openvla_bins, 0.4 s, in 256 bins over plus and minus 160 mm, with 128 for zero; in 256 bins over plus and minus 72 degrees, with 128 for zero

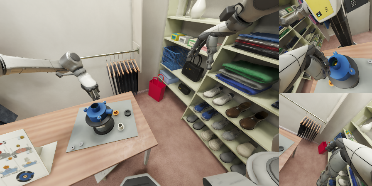R 261 -144 410, 0 74 68, -13 -67 73, 104, tips 9 -10 133, 25 112 135, 7 113 135, -11 113 131. L -288 28 582, 0 74 67, -82 -39 42, 15, tips 16 -35 134, 25 -65 135, 6 -68 135, -12 -47 60. Base. Camera 700, 0 -73 -68

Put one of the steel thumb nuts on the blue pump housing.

129 128 128 128 128 128 255 128 128 128 128 128 128 128 128 128 128 128 128 155 134 154 128 121 121 1 128 128 128 128 128 128 128 128 128 128 128 128 128 128 128
